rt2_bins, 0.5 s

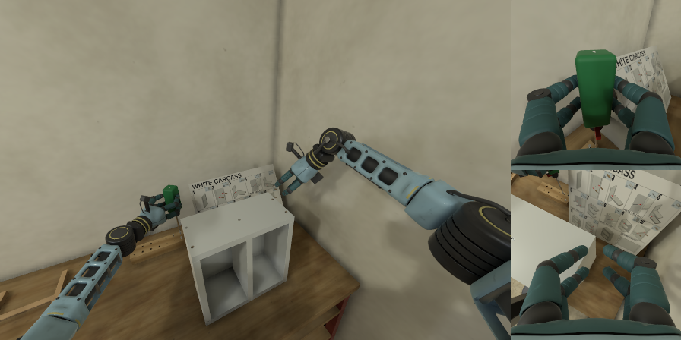R 693 -103 347, 34 51 -79, 83 -56 0, 20, tips 18 -18 131, 19 18 131, -19 18 131, -19 -19 131. L 765 313 240, 95 -30 -3, -30 -95 -3, 35, tips 19 24 129, 19 -27 131, -19 -26 131, -19 25 131. Base. Head -1 27. Camera 148 0 681, 89 -1 -45, -1 -100 0

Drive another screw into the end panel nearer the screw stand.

0 128 128 128 128 128 128 211 128 128 128 128 128 128 128 128 128 128 128 128 127 128 110 128 128 128 209 128 128 128 128 128 128 128 128 128 128 128 128 128 128 128 128 128
